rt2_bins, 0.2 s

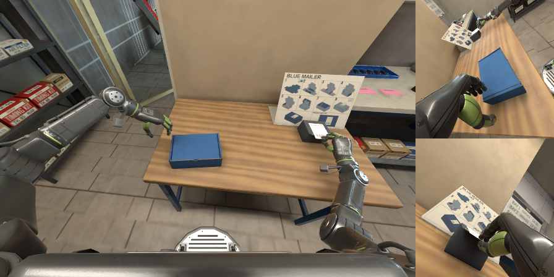R 553 -599 79, 84 -11 -53, 52 -6 85, 1, tips 16 37 125, 21 52 126, 4 54 126, -12 54 122, -28 54 110. L 517 216 159, 1 0 -100, -24 97 0, 59, tips 15 -10 124, 21 -83 125, 4 -83 125, -12 -84 121, -28 -86 109. Base. Head 0 50. Camera 99 0 625, 64 0 -77, 0 -100 0

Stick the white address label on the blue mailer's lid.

0 131 128 129 128 128 128 254 128 129 128 128 127 127 128 128 128 128 126 128 128 126 128 128 128 128 128 128 128 100 128 128 128 128 128 128 128 128 128 128 128 128 128 128 128 128 128 128 128 128
